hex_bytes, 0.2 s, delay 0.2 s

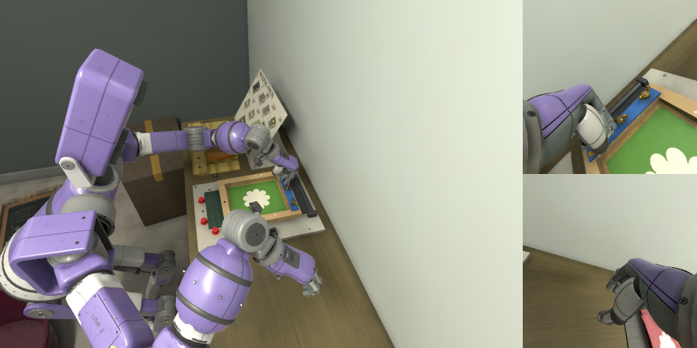R 75 630 283, 0 100 0, 98 0 -19, 46, tips 15 17 125, 21 77 126, 4 77 126, -13 77 122. L 92 750 705, 0 100 0, -100 0 0, 0, tips 21 -44 80, 18 -44 123, 6 -44 74, -10 -40 66. Base. Camera 822, 0 71 71, 100 0 0

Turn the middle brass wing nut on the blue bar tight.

80080080080080080085D8008008008008008008008008008008008008B77FA80B80A81C761FFF800800800800800800800800800800800800800800800
